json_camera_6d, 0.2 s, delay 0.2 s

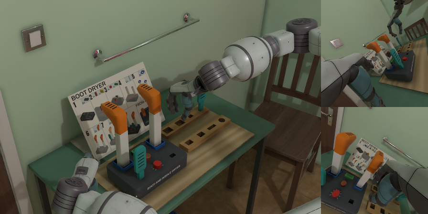R 71 22 1556, -6 79 61, -67 -49 56, 31, tips 22 32 153, 30 83 155, 5 84 155. L -221 249 1330, -1 50 87, 0 87 -50, 119, tips 22 14 152, 30 -130 154, 6 -130 154. Base. Camera 1183, 0 -82 -58
{"right": {"position": [0.071, 0.022, 1.556], "rotation": [-0.739, 0.376, -0.559, -0.671, -0.485, 0.561], "gripper": 0.031, "thumb": [0.022, 0.032, 0.153], "index": [0.030, 0.083, 0.155], "middle": [0.005, 0.084, 0.155]}, "left": {"position": [-0.221, 0.249, 1.330], "rotation": [1.000, 0.004, 0.004, -0.001, 0.867, -0.499], "gripper": 0.119, "thumb": [0.022, 0.014, 0.152], "index": [0.030, -0.130, 0.154], "middle": [0.006, -0.130, 0.154]}, "base": [0.000, 0.000, 0.000]}

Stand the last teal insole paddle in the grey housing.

{"right": {"position": [0.121, -0.021, 1.634], "rotation": [-0.731, 0.390, -0.560, -0.681, -0.471, 0.560], "gripper": 0.031, "thumb": [0.022, 0.032, 0.153], "index": [0.030, 0.083, 0.155], "middle": [0.005, 0.084, 0.155]}, "left": {"position": [-0.221, 0.251, 1.331], "rotation": [1.000, 0.003, 0.003, -0.001, 0.866, -0.500], "gripper": 0.119, "thumb": [0.022, 0.014, 0.152], "index": [0.030, -0.130, 0.154], "middle": [0.006, -0.130, 0.154]}, "base": [0.000, 0.000, 0.000]}
